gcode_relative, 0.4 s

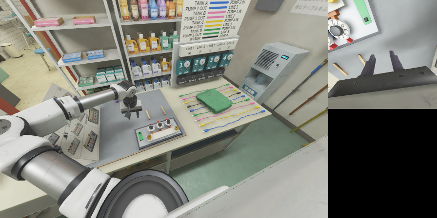R 712 -6 101, 10 6 -99, 9 99 7, 41. Base. Camera 244 -28 629, 64 -24 -73, -36 -93 0

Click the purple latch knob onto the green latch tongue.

G91 G1 X91.1 Y32.3 Z0.8 A0.2 B-4.7 C11.4 S40.7
